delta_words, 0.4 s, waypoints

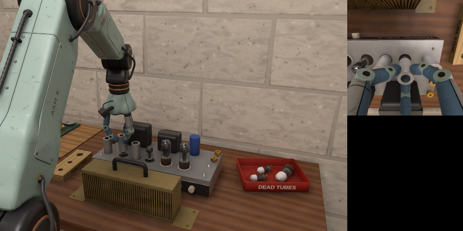R -158 409 851, 0 100 0, -63 -1 77, 19, tips 0 -16 145, 15 9 146, -16 10 146. Base. Camera 1408, 0 37 93, 100 0 0

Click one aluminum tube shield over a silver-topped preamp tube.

R right 1 down 22 tipaway 0 open 19t500534474i457475455m542475456 B500500500
